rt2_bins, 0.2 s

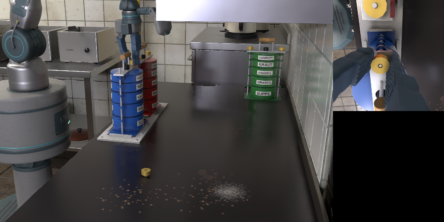R 484 -86 237, 6 -3 -100, 92 -39 7, 23. Base. Camera 770 -1426 505, -12 94 -32, 99 13 0

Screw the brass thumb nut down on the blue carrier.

0 125 125 128 128 128 41 211 128 128 128
